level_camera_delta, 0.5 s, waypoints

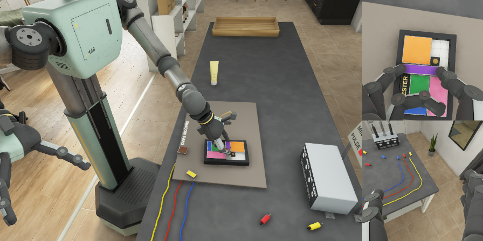R -280 369 252, 63 56 -54, -58 -13 -80, 126, tips 0 -75 145, 23 74 147, 0 74 147, -23 74 147. L 126 654 595, 50 86 -3, -9 1 -100, 48, tips 0 30 145, 23 -104 128, 0 -35 148, -23 22 98. Base. Camera 1634, -5 66 75, 100 7 0

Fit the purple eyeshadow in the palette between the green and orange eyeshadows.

R500500500500500500500i500500500m500500500r500500500 L500502504500500499485t500490497i500500500m500517497r500500500 B500500500
